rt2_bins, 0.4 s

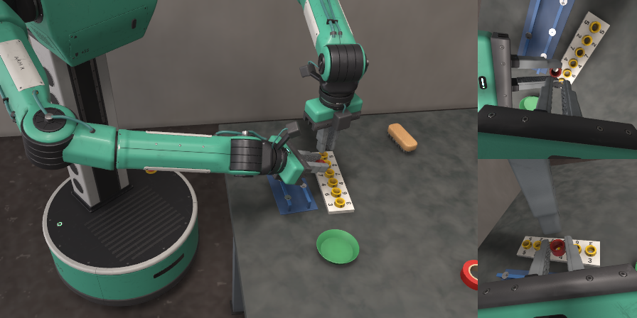R 756 119 99, 30 85 -43, 94 -34 -2, 23. L 761 128 152, -1 -1 -100, 35 94 -1, 14. Camera 1218 -604 889, -51 52 -68, 70 71 2

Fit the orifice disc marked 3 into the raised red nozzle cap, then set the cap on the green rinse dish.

0 128 129 128 128 128 128 207 127 127 123 128 127 126 228
